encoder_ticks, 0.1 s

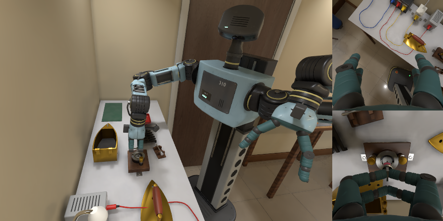R joints 73 22 -79 92 70 -94 -3, 484 -49 75, 8 -3 -100, 34 94 0, 0, tips 19 -7 107, 19 7 107, -19 4 106, -19 -4 106. L joints 70 120 -32 139 -68 87 -46, 316 376 317, 42 8 -90, 27 -96 3, 112, tips 19 66 131, 19 -66 131, -19 -66 131, -19 66 131. Torso joints 660. Base. Camera 720 496 583, -51 -73 -46, -84 53 10
2879,2303,1149,3098,2841,974,2016,0,19,-7,107,19,7,107,-19,4,106,-19,-4,106,2843,3418,1682,3635,1271,3033,1524,112,19,66,131,19,-66,131,-19,-66,131,-19,66,131,660,0,0,2048

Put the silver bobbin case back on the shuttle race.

2868,2300,1142,3092,2829,988,2015,0,18,10,90,19,-17,77,-19,-17,79,-19,17,79,2844,3418,1681,3634,1271,3033,1523,112,19,66,131,19,-66,131,-19,-66,131,-19,66,131,660,0,0,2048
